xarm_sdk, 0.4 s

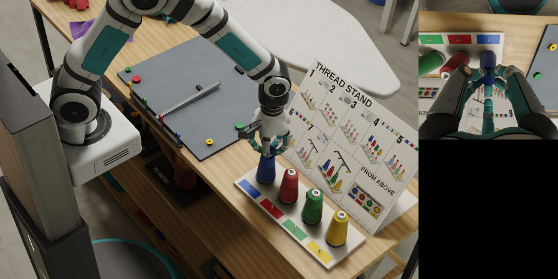R 462 -264 986, 0 0 -100, 79 62 0, 22, tips 0 -18 147, 17 -6 146, 11 16 146, -11 16 147, -18 -6 147. Base. Camera -344 -1069 2259, 41 54 -74, 80 -61 0
arm.set_servo_cartesian([462.1, -263.5, 985.5, -179.8, 0.0, 128.2])
arm.set_gripper_position(118)
arm.move_thumb(0.0, -18.2, 146.6)
arm.move_index(17.3, -5.5, 146.4)
arm.move_middle(10.9, 15.7, 145.6)
arm.move_ring(-11.3, 15.9, 146.9)
arm.move_little(-18.1, -5.9, 146.5)
base.move(0.0, 0.0, 0.0)

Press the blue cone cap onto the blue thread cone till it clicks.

arm.set_servo_cartesian([461.3, -262.7, 975.5, -179.8, 0.0, 128.2])
arm.set_gripper_position(113)
arm.move_thumb(0.0, 12.7, 123.8)
arm.move_index(-21.7, 5.5, 112.4)
arm.move_middle(-12.1, -15.8, 113.6)
arm.move_ring(12.7, -19.0, 110.9)
arm.move_little(20.7, 7.1, 111.6)
base.move(0.0, 0.2, 0.0)
